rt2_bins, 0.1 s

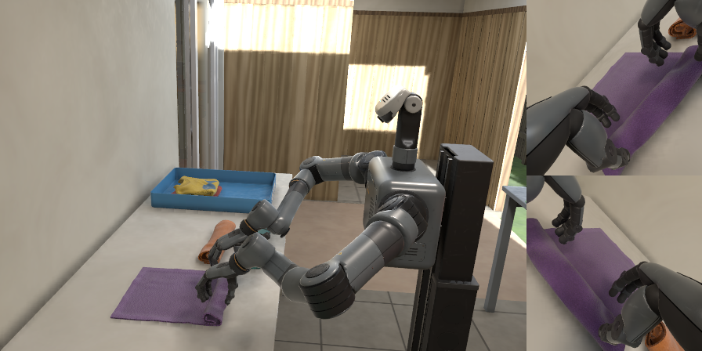R 561 -62 860, 10 0 -99, 95 29 10, 45, tips 16 16 124, 26 77 125, 6 78 125, -15 77 121. L 552 109 858, 10 1 -100, -96 25 -9, 45, tips 16 -16 124, 26 -78 125, 6 -78 125, -15 -78 121. Base. Camera 312 1264 1605, 10 -95 -30, -99 -11 3

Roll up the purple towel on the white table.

0 126 128 125 128 115 128 120 128 126 128 128 129 128 128 130 128 128 130 128 126 129 125 128 115 128 120 128 130 128 128 127 128 128 127 128 128 127 128 128 128 128
